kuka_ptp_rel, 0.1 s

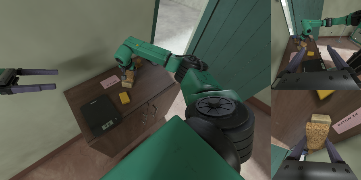R joints 54 52 -55 79 -135 84 -108, 540 -328 891, 26 -32 -91, 77 64 0, 61. L joints 57 30 -30 82 121 -93 134, 484 27 1130, -27 -91 -30, -95 22 20, 80. Torso joints 791. Camera 113 -45 1414, 47 -36 -81, -61 -80 0

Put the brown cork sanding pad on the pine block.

R: PTP_REL {A1 0.23, A2 -0.89, A3 -0.21, A4 -0.54, A5 -0.41, A6 0.12, A7 0.26}
R: GRIP(51.1)
L: PTP_REL {A1 0.01, A2 -0.01, A3 0.00, A4 -0.06, A5 0.00, A6 -0.03, A7 -0.03}
